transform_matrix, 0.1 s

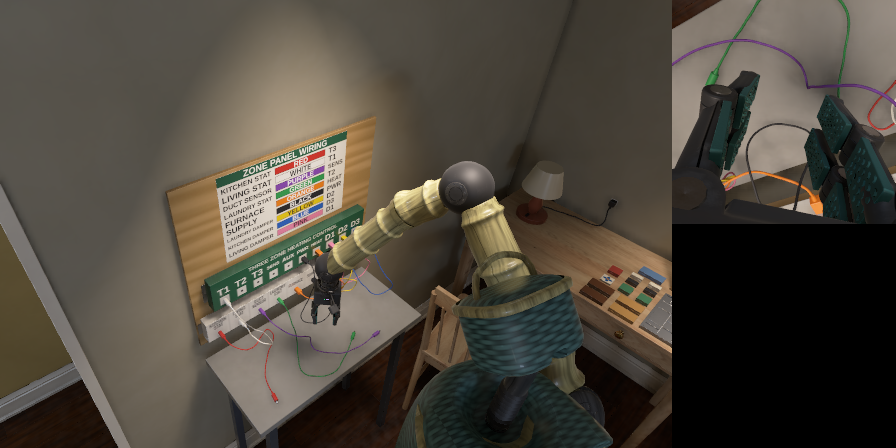R 656 109 185, 7 0 -100, 35 94 2, 50. Camera -235 454 1332, 72 -29 -63, -34 -94 5
matrix: -0.934 0.351 0.072 0.656 0.352 0.936 -0.003 0.109 -0.069 0.023 -0.997 0.185; gripper: 0.050

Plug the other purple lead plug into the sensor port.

matrix: -0.814 0.578 0.052 0.655 0.578 0.816 -0.018 0.055 -0.053 0.015 -0.998 0.166
